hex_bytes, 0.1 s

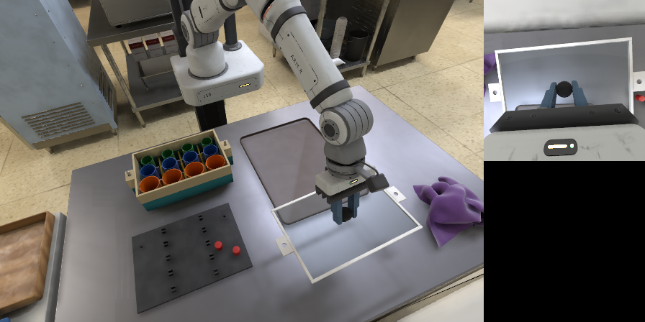R 195 510 261, 14 93 -33, -92 0 -39, 29. Base. Camera 649, -5 76 65, 100 7 0

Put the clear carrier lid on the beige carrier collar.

6E68F1794800800800DE1800800800
